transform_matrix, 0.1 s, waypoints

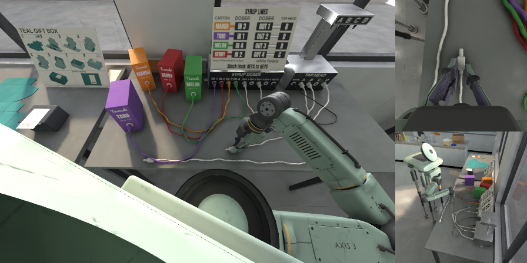R 524 -19 27, -13 17 -98, 81 59 0, 15. Base. Head 24 57. Camera 220 28 545, 50 22 -84, 41 -91 0
matrix: -0.572 0.810 -0.129 0.524 0.791 0.587 0.173 -0.019 0.216 -0.003 -0.976 0.027; gripper: 0.015
base: 0.000 0.000 0.000
head: 0.419 0.993

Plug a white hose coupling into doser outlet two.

matrix: -0.567 0.814 -0.129 0.547 0.795 0.581 0.175 -0.020 0.217 -0.003 -0.976 0.057; gripper: 0.009
head: 0.421 0.991
